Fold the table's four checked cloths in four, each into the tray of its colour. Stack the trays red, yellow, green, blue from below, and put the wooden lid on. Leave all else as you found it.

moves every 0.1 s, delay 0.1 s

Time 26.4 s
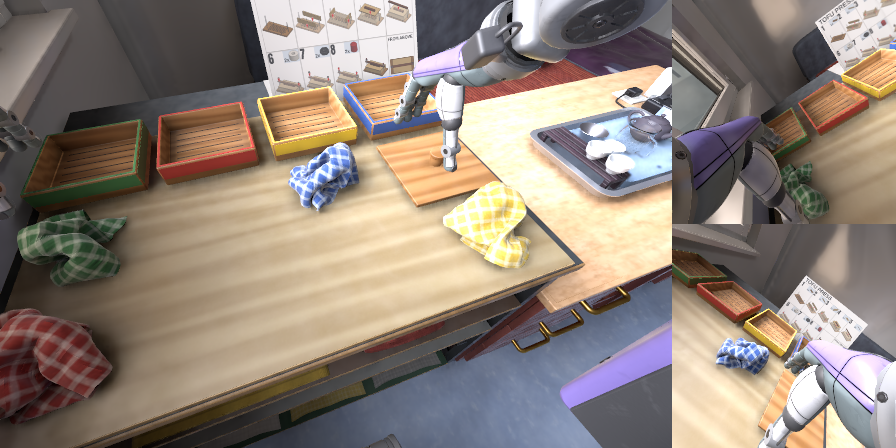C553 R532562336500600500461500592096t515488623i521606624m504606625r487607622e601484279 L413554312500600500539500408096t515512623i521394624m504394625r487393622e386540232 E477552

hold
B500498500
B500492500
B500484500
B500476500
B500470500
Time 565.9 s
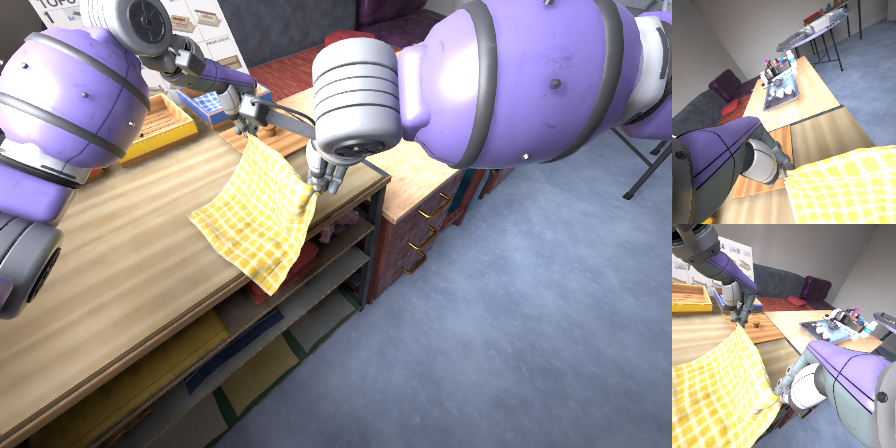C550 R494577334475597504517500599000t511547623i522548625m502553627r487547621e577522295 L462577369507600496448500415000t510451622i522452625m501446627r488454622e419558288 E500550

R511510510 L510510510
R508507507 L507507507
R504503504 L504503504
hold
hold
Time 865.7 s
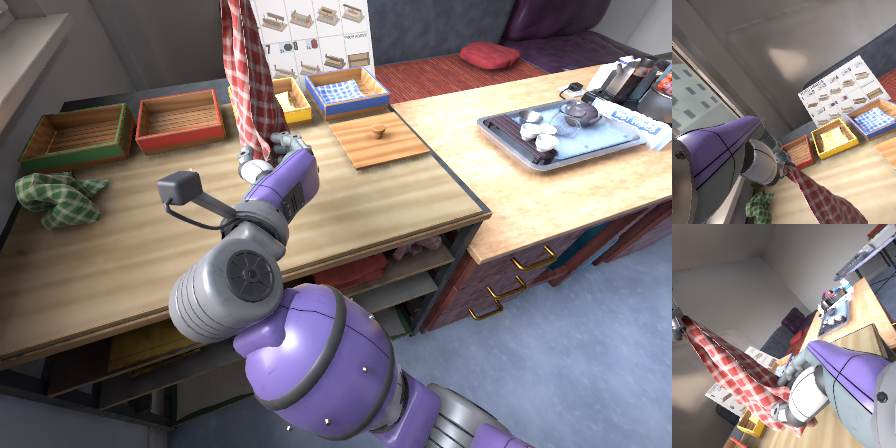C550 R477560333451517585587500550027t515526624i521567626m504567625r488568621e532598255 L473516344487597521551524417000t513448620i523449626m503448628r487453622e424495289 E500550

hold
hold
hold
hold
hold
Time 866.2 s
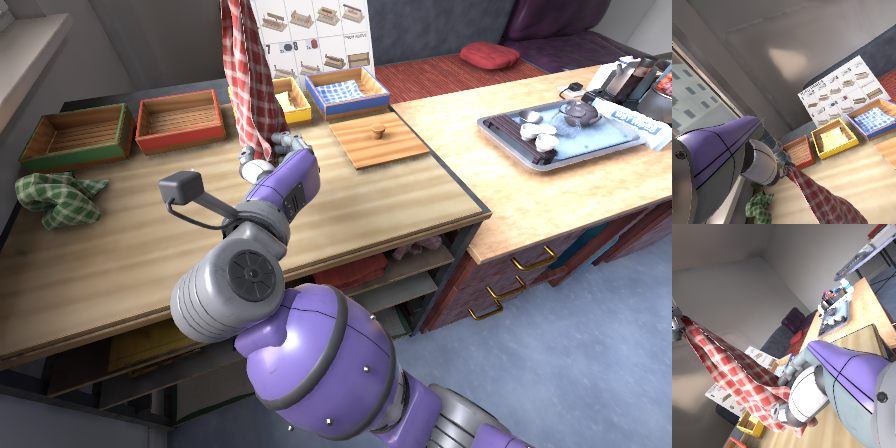C550 R477560333451517585587500550027t515526624i521567626m504567625r488568621e532598255 L473516344487597521551524417000t513448620i523449626m503448628r487453622e424495289 E500550

hold
hold
hold
Rt500503500i500496500m500497500r500497500
Rt500505500i500494500m500495500r500495500
Rt500505500i500494500
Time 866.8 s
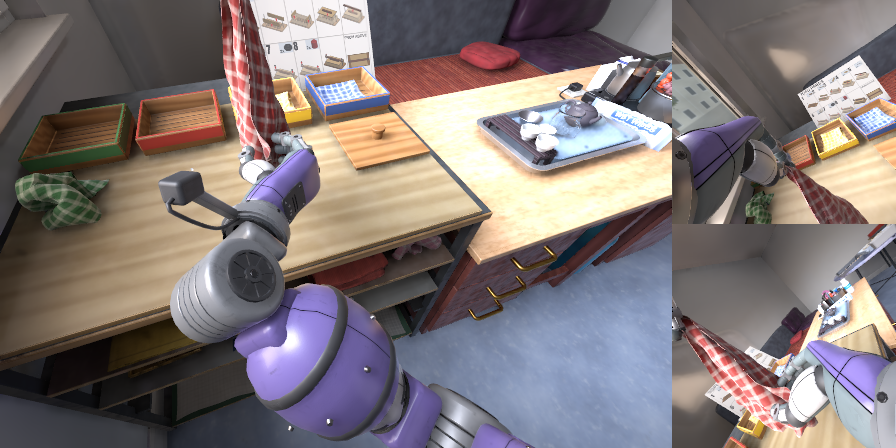C550 R477560333451517585587500550027t515526624i521567626m504567625r488568621e532598254 L473516344487597521551524417000t513448620i523449626m503448628r487453622e424495289 E500550

Rt500505500i500493500m500495500r500495500
Rt500504500i500493500m500495500r500495500
Rt500504500i500493499m500495500r500495500
Rt500504500i500493499m500495500r500495500
Rt500504500i500494500m500495500r500495500
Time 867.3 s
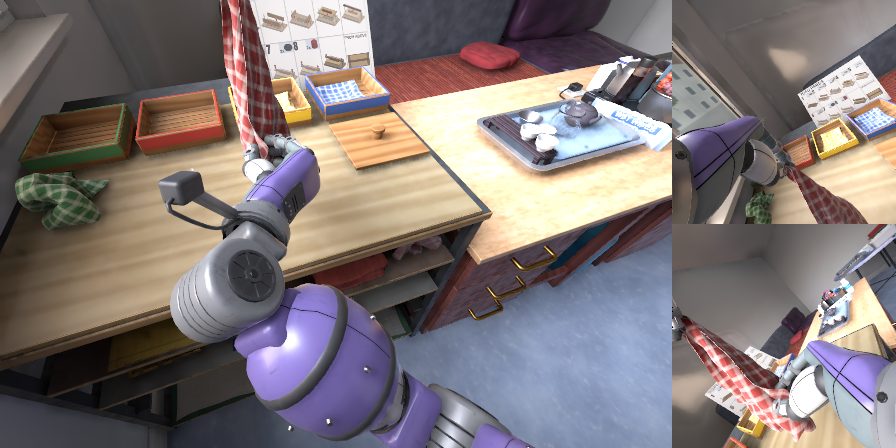C550 R477560333451517585587500550009t515533624i521556626m504559625r488560622e532598254 L473516344487597521551524417000t513448620i523449626m503448628r487453622e424495289 E500550

Rt500504500m500495500r500495500
Rt500505500i500495499m500495500r500495500
Rt500505500i500495498m500495500r500495500
Rt500506500m500495500r500495500
Rt500507500m500495500r500495500
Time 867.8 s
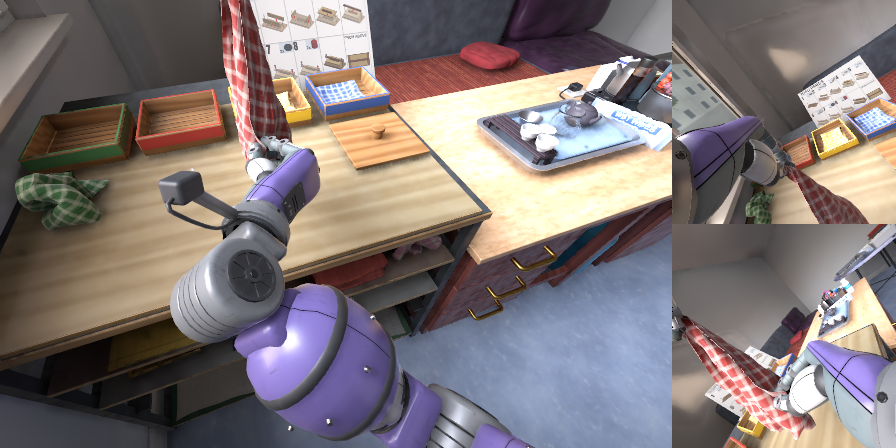C550 R477560333451517585587500550000t515537625i521551626m504552626r487552622e532598254 L473516344487597521551524417000t513448620i523449626m503448628r487453622e424495289 E500550

Rt500509499
Rt502519493i499491497m500495497
Rt505535483i498481492m501489494
Rt507546472i497473486m501485491
hold
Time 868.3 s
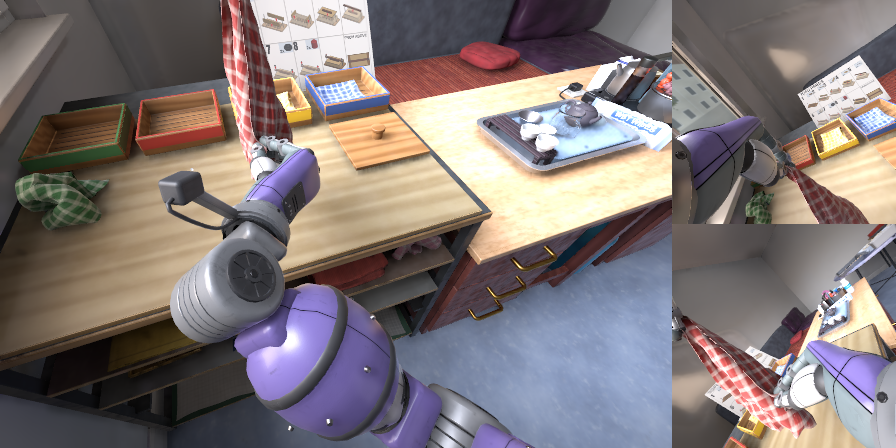C550 R477560333451517585587500550000t514540625i521550625m505550626r487547622e532598254 L473516344487597521551524417000t513448620i523449626m503448628r487453622e424495289 E500550

Rt507544473
hold
hold
Rt508543474
hold
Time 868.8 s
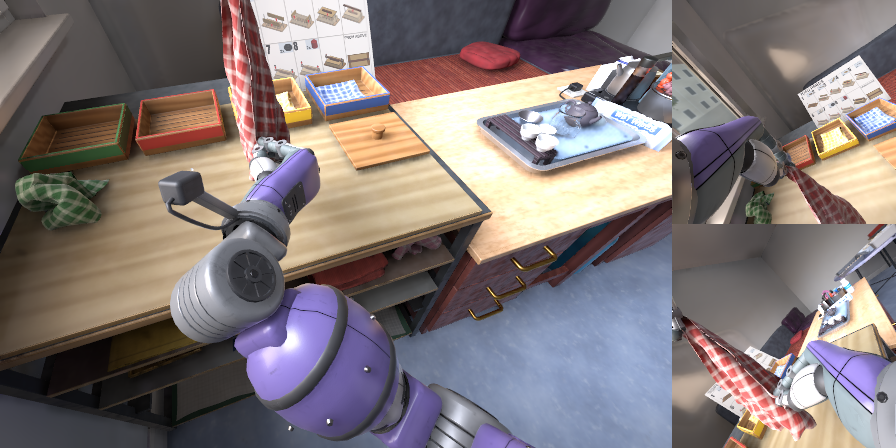C550 R477560333451517585587500550000t513542625i521548625m504549626r487547622e532598254 L473516344487597521551524417000t513448620i523449626m503448628r487453622e424495289 E500550

hold
hold
hold
hold
hold
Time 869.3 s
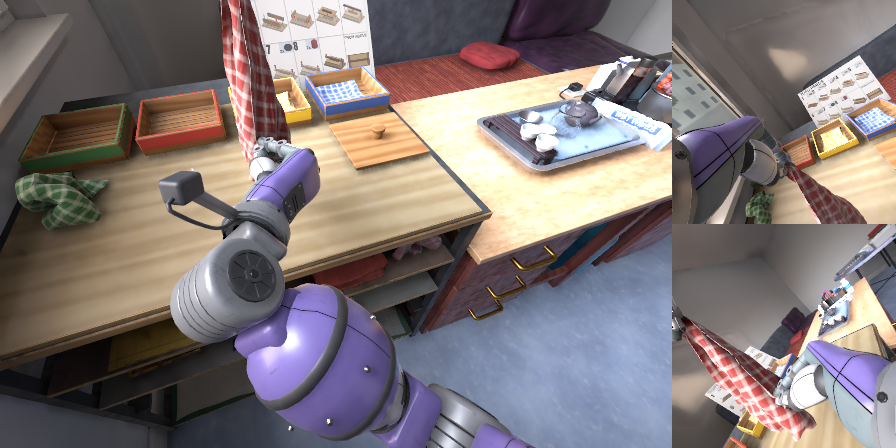C550 R477560333451517585587500550000t513542625i521548625m504549626r487547622e532598254 L473516344487597521551524417000t513448620i523449626m503448628r487453622e424495289 E500550

hold
hold
hold
B499502494
B498506480
R499500500 B496512463
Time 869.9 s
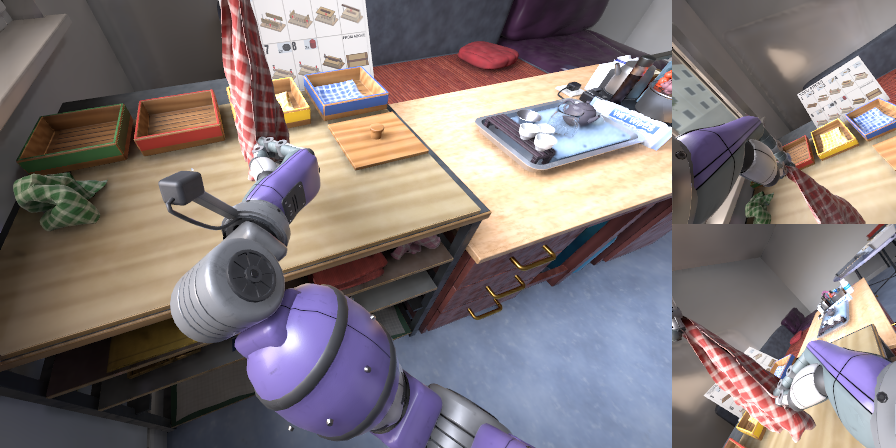C550 R477560333451517585587500550000t513542625i521548625m504549626r487547622e531598255 L473516344487597521551524417000t513448620i523449626m503448628r487453622e423495288 E500550

L499500500500499500500 B495517448
B494520437
B494523430
B494524427
B494523429
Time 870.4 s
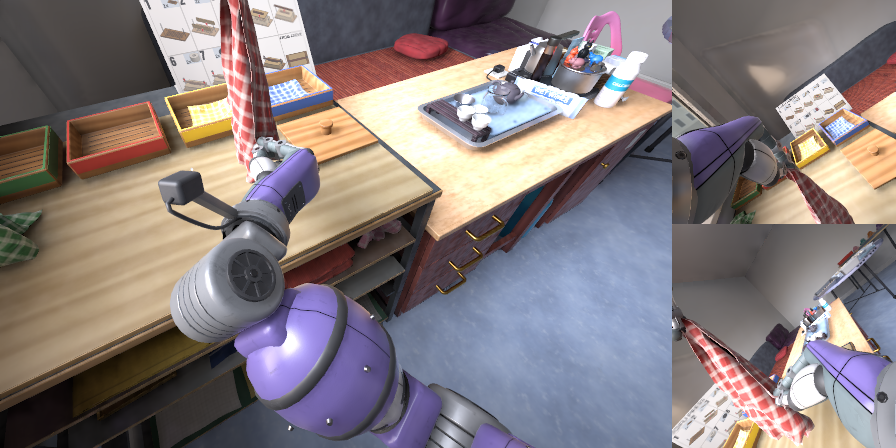C550 R477560333451517585587500550000t513542625i521547625m504549626r487547622e531598256 L473516344487597520551524418000t513448620i523450626m503448628r487453622e423495287 E500550

B494520436
B495517447
B497512463
B498507479
L500500500500501500500
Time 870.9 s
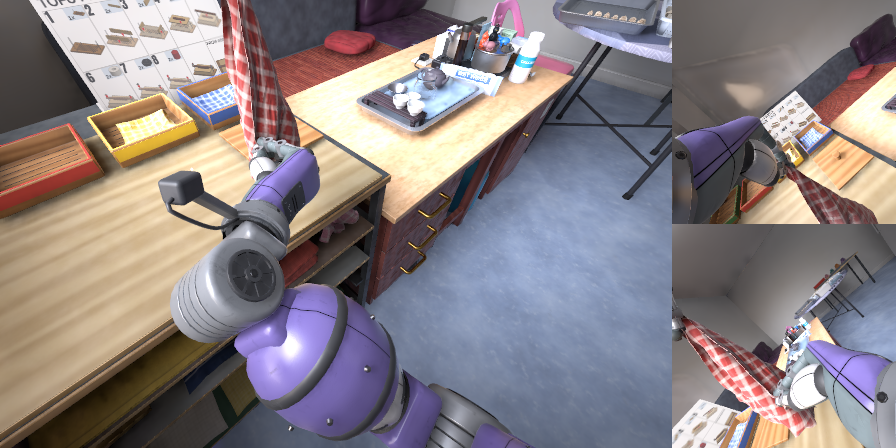C550 R477560333451517585587500550000t513542625i521547625m504549626r487547622e532598255 L473516344487597521551524418000t513448620i523450626m503448628r487453622e424495288 E500550

hold
hold
hold
hold
hold
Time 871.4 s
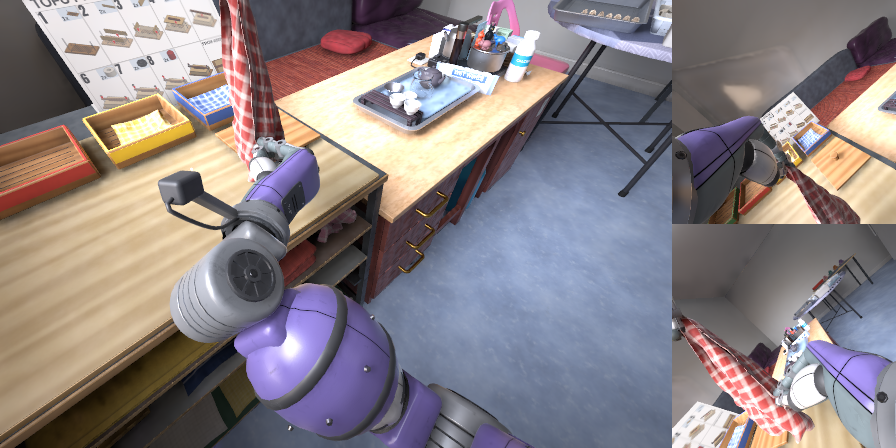C550 R477560333451517585587500550000t513542625i521547625m504549626r487547622e532598254 L473516344487597521551524417000t513448620i523450626m503448628r487453622e424495289 E500550

hold
hold
Re505497508
Re516491525
R500500500e523484538
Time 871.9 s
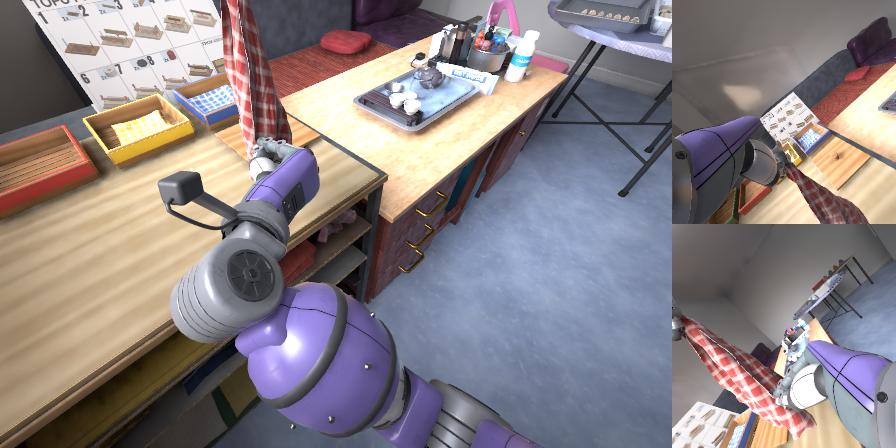C550 R477560333451517585587500550000t513542625i521547625m504549626r487547622e532598256 L473516344487597521551524417000t513448620i523450626m503448628r487453622e424495289 E500550

Re524478542
Re522474540
Re519470538
Re516467536
Re513465534
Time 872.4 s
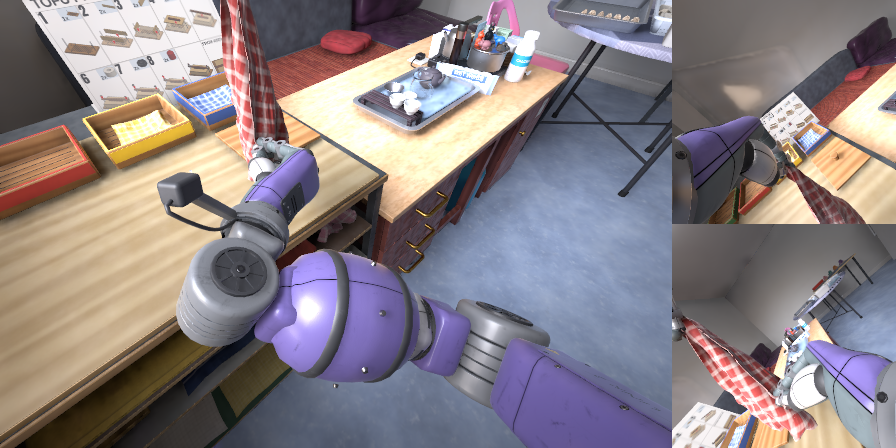C550 R477560333451517586587500550000t513542625i521547625m504549626r487547622e544587275 L473516344487597521551524417000t513448620i523450626m503448628r487453622e424495289 E500550

Re510464530
Re508462528
Re505461525
R501500500499499498500e504470518 L499500501500501500500
R501498500497497496500e505486508 L498500502500503500500
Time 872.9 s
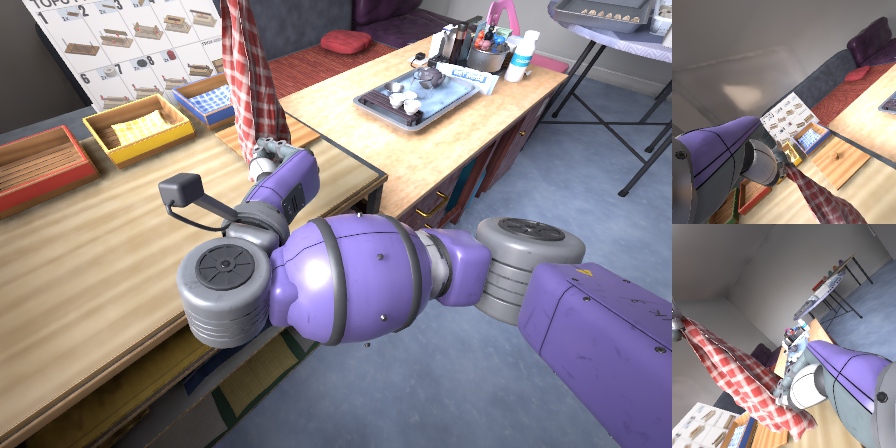C550 R477560333451517585587499550000t513542625i521547625m504549626r487547622e549568291 L473516344487597521551524417000t513447620i523450626m503448628r487453622e424495289 E500550

R501497500495495492500 L496501504500506499500
R502495499494493489500 L494502506499509499500
R503494499493492487500 L491503508499510499500
R503493499493491486500t508543474 L491504508499510499500
R503493498492491486500 L490505508500511499500
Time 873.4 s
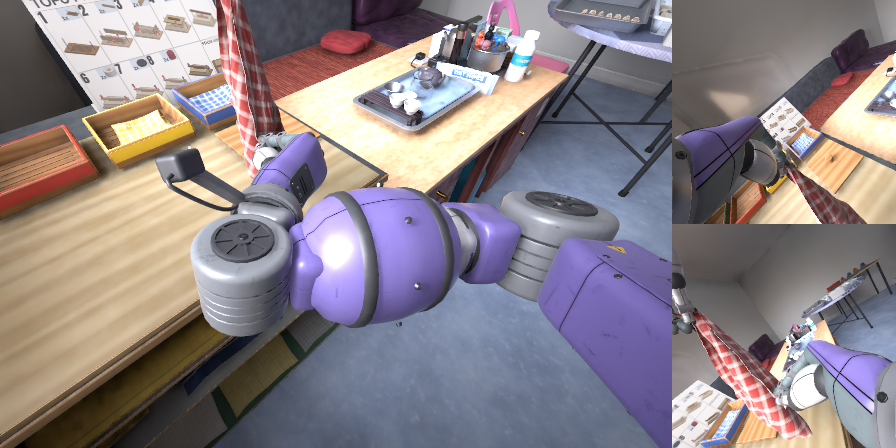C550 R478558333447534577580491559000t513542625i521548625m504549626r487547622e553561294 L471517347490597521540523411000t513447620i523450626m503448628r487453622e419497287 E500550

R502491497492491486500 L487505508500513499500
R501491496492491486500e507482506 L485506508499514499500
R500490494493491486500e505480506 L484507508499514499500
R499488492493492486500e501480506 L482509507499514499500
R497487490493492486500e497481506 L479510505499515498500
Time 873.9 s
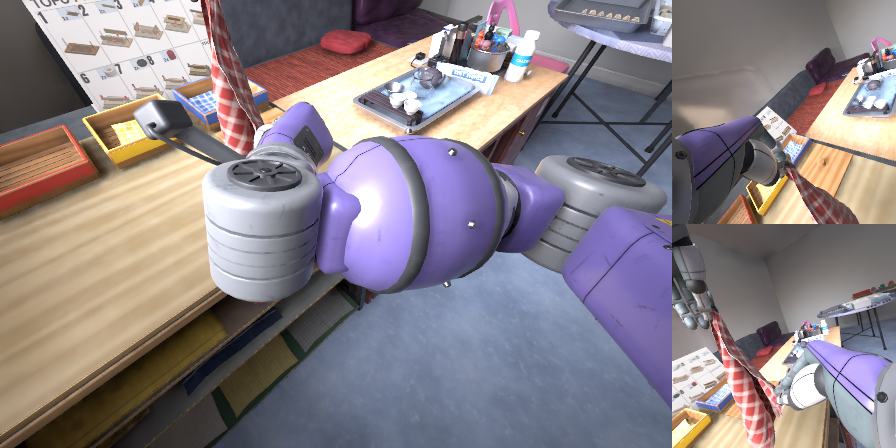C550 R479555330447557562565481573000t513543624i521548625m504550626r487547622e558553296 L464520351497598521519522404000t513447620i523450625m503448628r487453622e408504284 E500550

R494487488492491486500e494478507 L476511502499516498500
R492485487492491486500e490472507 L474512499499516499500
R489484484493491487500e488461507 L472512496499516499500
R487483482493492487500e485454506 L471513493499516498500
R484484481493492486500e483452504 L469514491499516498500
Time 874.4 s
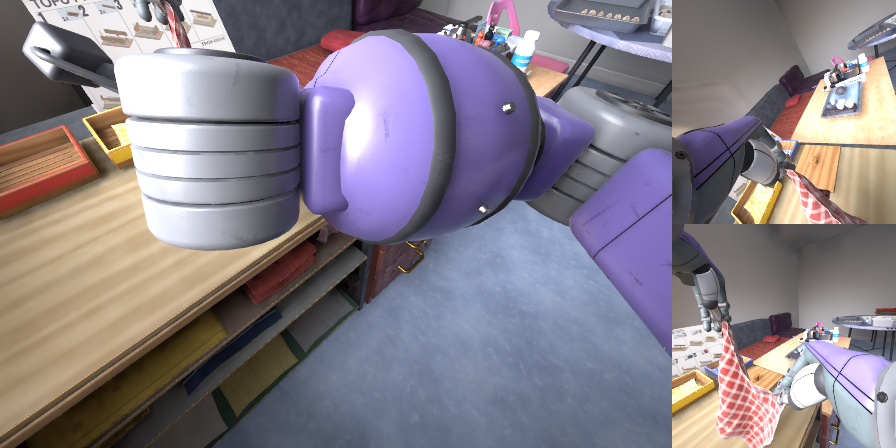C550 R475548322454576546548478585000t513544624i521548625m504551627r487547622e554539300 L451526351505598519492519402000t513447620i523451625m503448628r487453622e395512274 E500550

R482484480493492487500e480453500 L469513489499516499500
R480485479493492488500e480454497 L469513486499515499500
R479485479493492488500e477454493 L469512484499515499500e489508482
R478487479493493489500e477456490 L470512484499515499500e485510473
R477487479494493489500e477457487 L470512483499515499500
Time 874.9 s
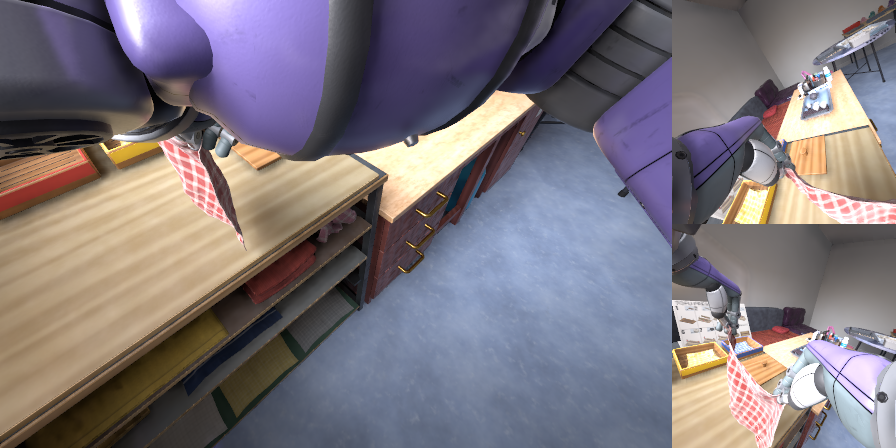C550 R466540311468590531531480593000t513545624i521548625m504551627r487547622e544515300 L436533344511598515466518408000t513447620i523451625m503448628r487453622e383520260 E500550

R479489481495494491500e478461485 L473509484499513499500
R483492485496495493500 L480507487499509499500
R490495491497497496500 L488504492499506499500
L495502497
R499499500
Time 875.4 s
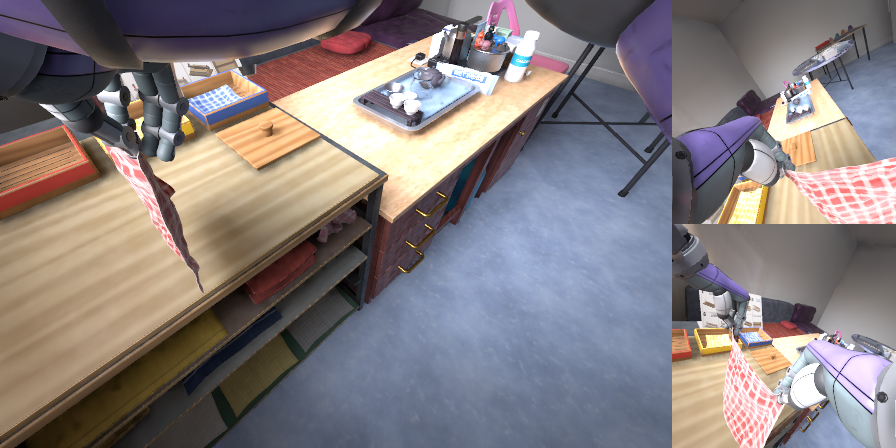C550 R458537304477595522521483596000t512545624i521548625m504551627r487547622e534500294 L425537338515598512451518415000t513447620i523451625m503447628r487453622e378523250 E500550

R500500501500500500500
R500500500
hold
hold
hold
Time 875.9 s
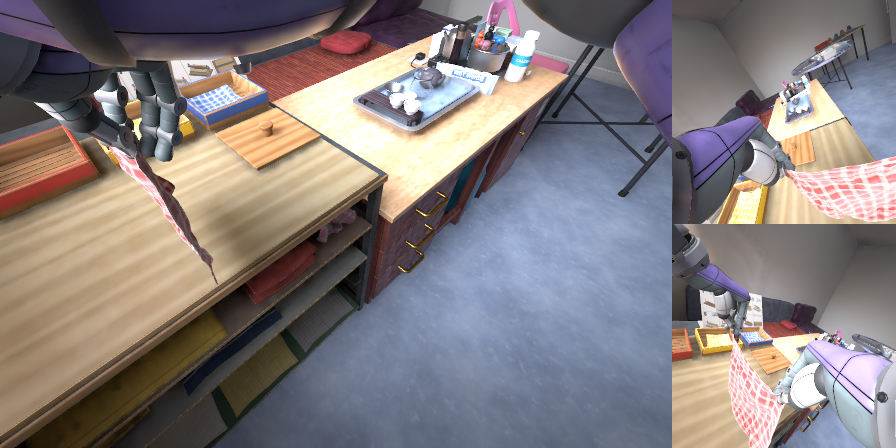C550 R457537303478595521521483596000t512545624i521548625m504551627r487547622e533500294 L425537338515598511451518415000t513447620i523451625m503447628r487453622e378523250 E500550

hold
hold
hold
hold
hold
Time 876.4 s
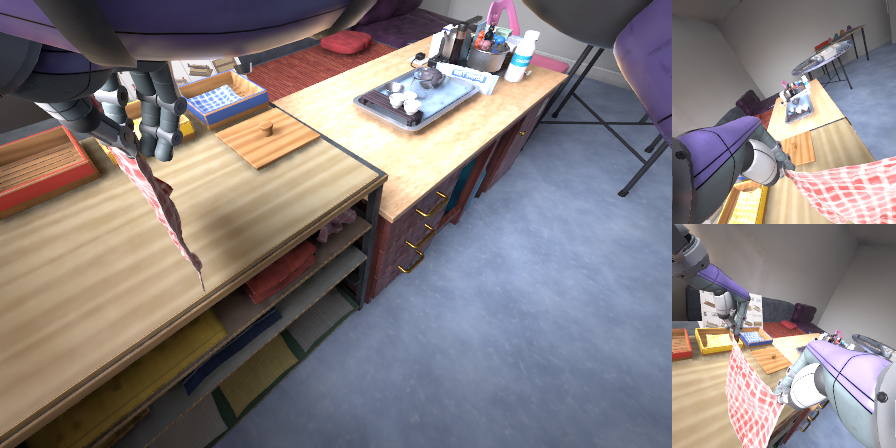C550 R457537303477595521521483596000t512545624i521548625m504551627r487547622e533500294 L425537338515598511451518415000t513447620i523451625m503447628r487453622e378523250 E500550

hold
hold
hold
hold
hold
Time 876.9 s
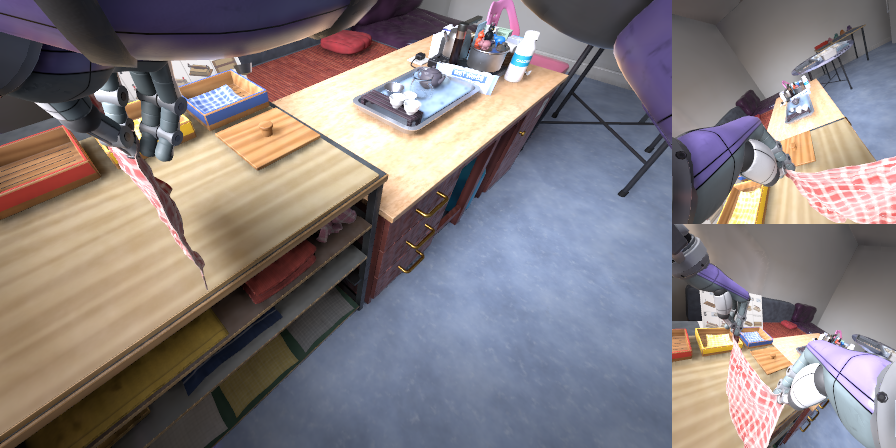C550 R457537303477595521521483596000t512545624i521548625m504551627r487547622e533500294 L425537338515598511451518415000t513447620i523451625m503447628r487453622e378523250 E500550

hold
hold
hold
hold
hold
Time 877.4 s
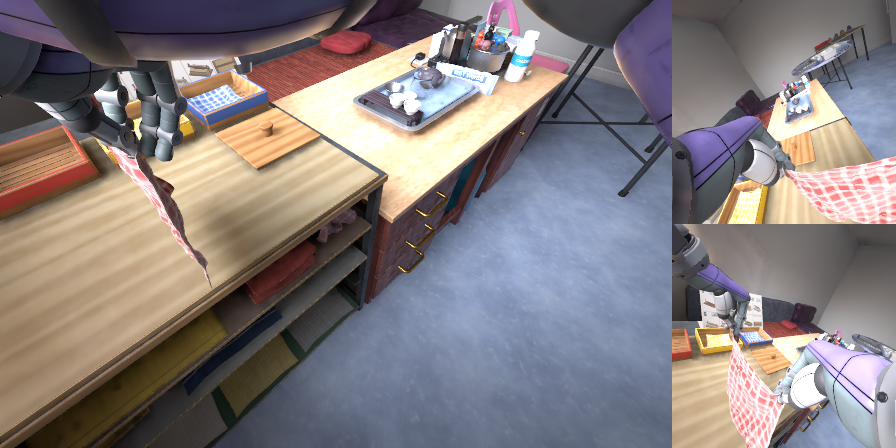C550 R457537303477595521521483596000t512545624i521548625m504551627r487547622e533500294 L425537338515598511451518415000t513447620i523451625m503447628r487453622e378523250 E500550

hold
R501504500 L500504499
R501508499e500498499 L501509499
R503513499e503494498 L503514499
R504515499e504491497 L504516499500500501500
R505516500e504490496 L504516500
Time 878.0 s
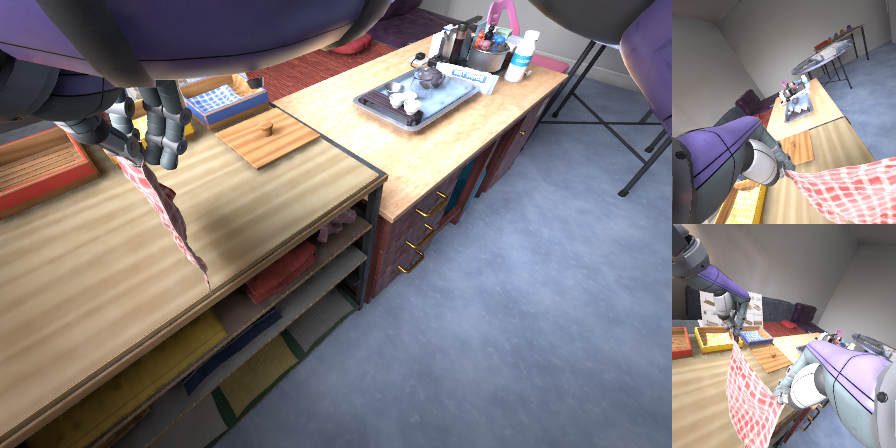C550 R458540303478595521521483596000t512545624i521548625m504551627r487547622e534499294 L426540338515598511451517415000t513447620i523451625m503447628r487453622e378524249 E500550

R505515501500500499500e504489496 L504515502t507472481
R506514505e506495499 L506513505
R508512508 L508512507
R511511510 L510512510
R512509511 L512509511
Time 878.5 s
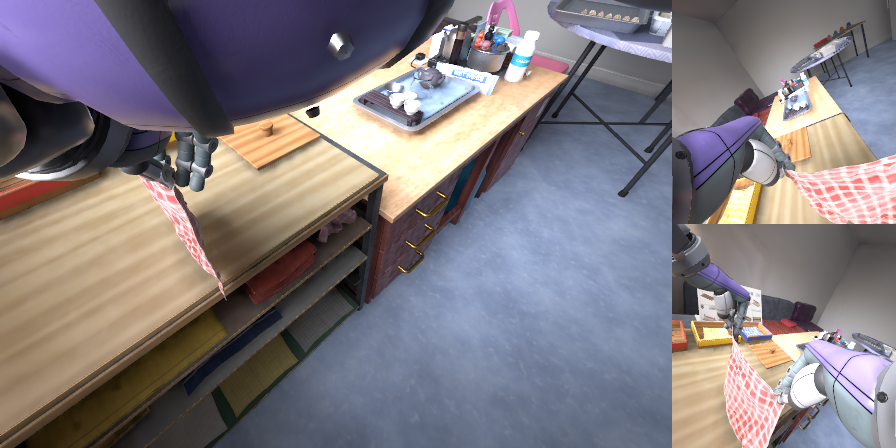C550 R461547305478595522521483596000t512545624i521548625m504551627r487547622e537497293 L429547339514598511451517415000t513447620i523451625m503447628r487453622e378526250 E500550

R512507512499500500500 L512507512499501501500
R512505511498499500500 L512506512
R513504512498499500500 L513505512498500501500
R513504512498499501500 L513504512498500501500
R513504512497500501500 L513503512498500501500
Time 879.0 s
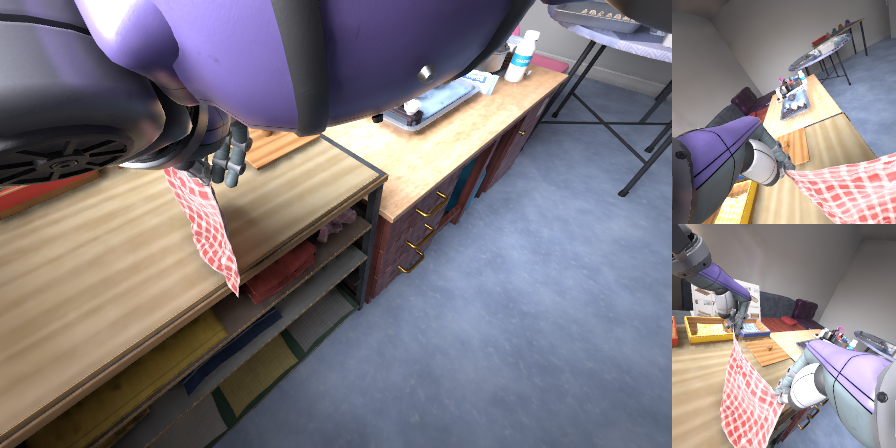C550 R467551311478596519520485597000t512545624i521548625m504551627r487547622e545500295 L435551345513599509450515414000t513447620i523451625m503447628r487453622e381526257 E500550

R512504512 L512504512498500501500
R512505512498499500500 L512505512498501502500
R512506512498499500500e516503500 L512506512498501502500
R512507512497499500500 L512507511498500501500
R512507511 L512507511498500501500
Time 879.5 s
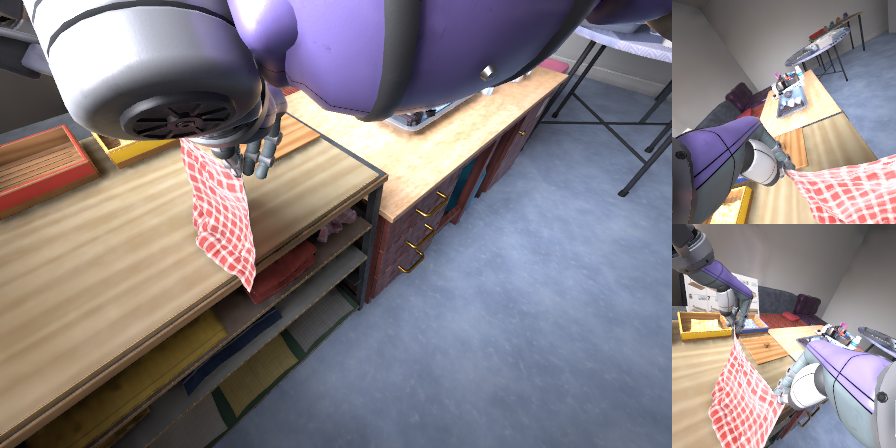C550 R474553317477596515520489597000t512545624i521548625m504551627r487547622e554503296 L441553351511599505449510414000t513447620i523451625m503447628r487453622e386526266 E500550

R512507511498500500500 L511508511498500501500
R511508511498500500500 L512508511498500501500
R511508511498499501500 L511508511499500501500e510497513
R511509511498499501500 L511508511499501502500
R512509510498499500500 L511509511499501501500
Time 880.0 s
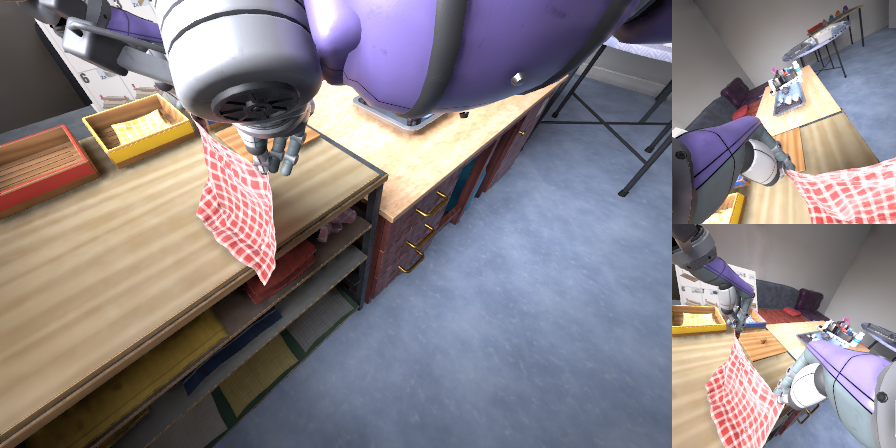C550 R480557322476596511519493598000t512545624i521548625m504551627r487547622e562506296 L447557357509600502450506414000t513447620i523451625m503447628r487453622e392526274 E500550

R511509510498500500500 L511509510498500501500
R511509511498500500500 L510510510498500501500
R510509511498499500500 L511510510498500501500
R511509510498499500500 L511510511498500501500
R510510510498499501500e511505498 L511510510
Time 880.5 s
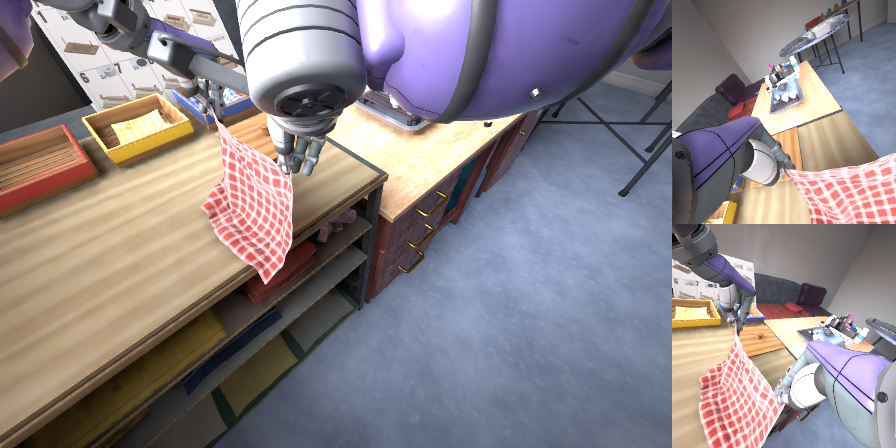C550 R486562328475597507518497598000t512545624i521548625m504551627r487547622e569510296 L453562362507600498449502414000t513447620i523451625m503447628r487453622e398526280 E500550

R511510510498500500500 L511510510499501501500
R511510510499500500500 L510510510
R510510510 L510510510
R511510510 L510510510
R511510510 L510510510
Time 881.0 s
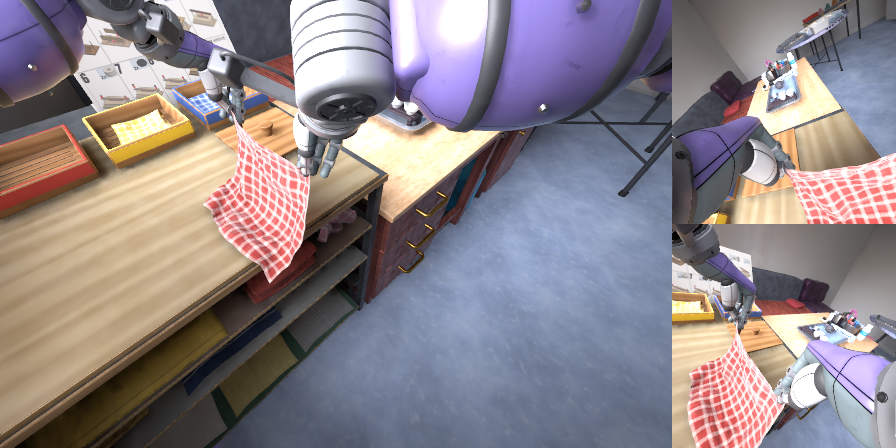C550 R491567333475597505517500599000t512545624i521548625m504551627r487547622e574514295 L458567367506600496448500414000t513447620i523451625m503447628r487453622e404528286 E500550

R511510510 L510510510
R510510510 L511510510
R510510509 L510511510
R510511510 L510511509
R510511510 L510511509
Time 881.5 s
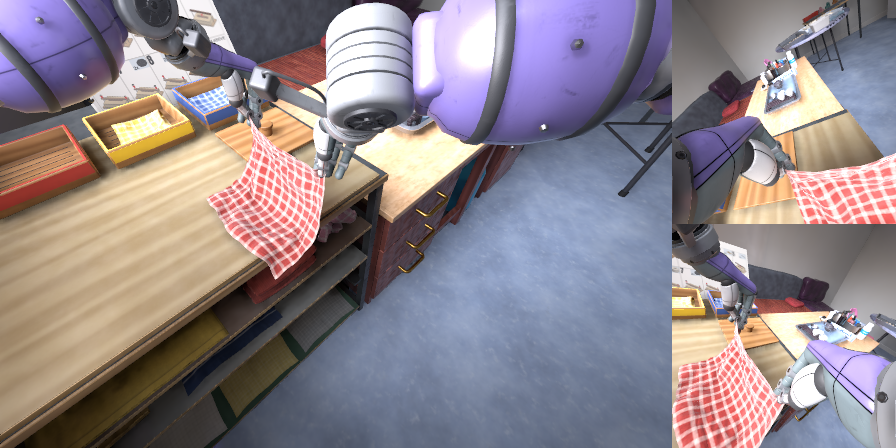C550 R496572338475597505517500599000t512545624i521548625m504551627r487547622e578518294 L464573372506600496449500414000t513447620i523451625m503447628r487453622e410530290 E500550

R511511510e508503497 L511510510
R511510509 L511511510
R510510510 L510511510
R509511509 L509511509
R508509507 L508508508
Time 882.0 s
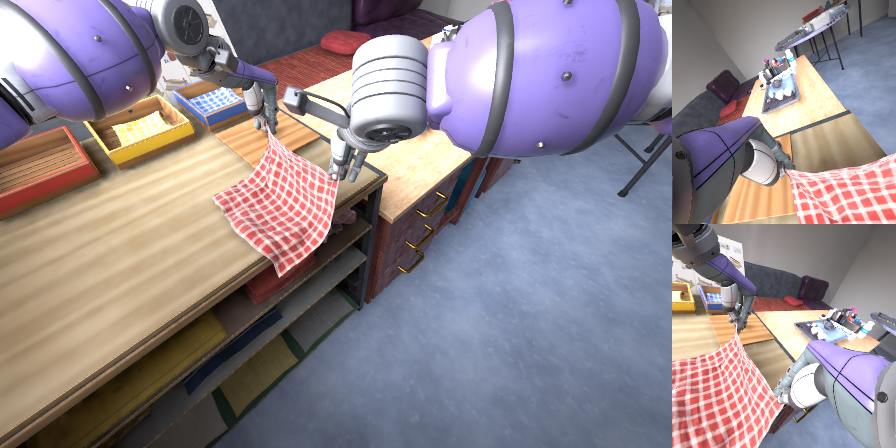C550 R502579343475597505517500599000t512545624i521548625m504551627r487547622e581521293 L469579377506600496449500414000t513447620i523451625m503447628r487453622e417533294 E500550

R506506505 L506506505
R503503503 L502503502
L500501501
hold
L501500500
